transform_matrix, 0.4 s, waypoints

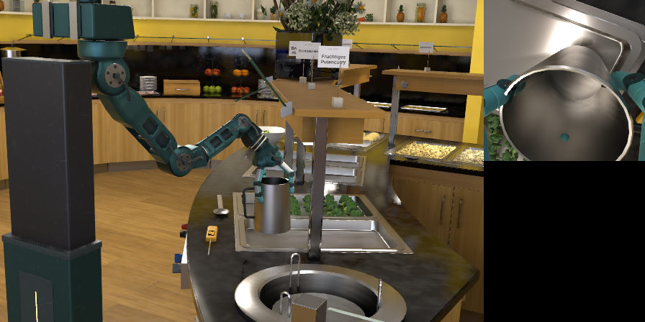R 588 -250 1056, 11 -16 -98, -35 92 -19, 105, tips 0 -59 152, 58 34 153, -49 28 152. Camera -1107 -1103 1568, 85 49 -21, 50 -86 3
matrix: -0.928 -0.354 0.113 0.588 -0.369 0.915 -0.162 -0.250 -0.046 -0.192 -0.980 1.056; gripper: 0.105; thumb: 0.000 -0.059 0.152; index: 0.058 0.034 0.153; middle: -0.049 0.028 0.152

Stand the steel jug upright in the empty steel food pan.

matrix: -0.908 -0.398 0.129 0.629 -0.416 0.895 -0.163 -0.248 -0.050 -0.202 -0.978 1.014; gripper: 0.091; thumb: 0.000 -0.026 0.147; index: 0.003 0.007 0.139; middle: 0.001 0.005 0.134
